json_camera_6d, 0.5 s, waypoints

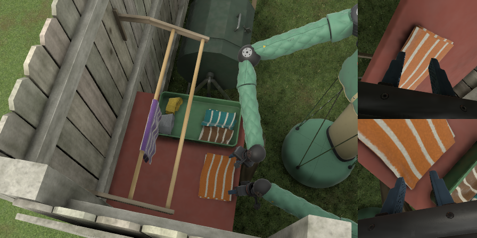R 297 216 1792, -36 25 90, -73 -67 -11, 40. L 285 378 1731, -50 26 82, -86 -3 -52, 40. Base. Camera 1820, -8 -41 -91
{"right": {"position": [0.297, 0.216, 1.792], "rotation": [-0.581, 0.696, -0.421, -0.730, -0.675, -0.107], "gripper": 0.040}, "left": {"position": [0.285, 0.378, 1.731], "rotation": [0.115, 0.964, -0.239, -0.856, -0.025, -0.516], "gripper": 0.040}, "base": [0.000, 0.000, 0.000]}

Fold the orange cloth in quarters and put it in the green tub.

{"right": {"position": [0.222, 0.225, 1.782], "rotation": [-0.896, 0.372, -0.241, -0.432, -0.854, 0.289], "gripper": 0.050}, "left": {"position": [0.273, 0.348, 1.737], "rotation": [0.485, 0.869, -0.092, -0.793, 0.393, -0.465], "gripper": 0.050}, "base": [0.000, 0.000, 0.000]}
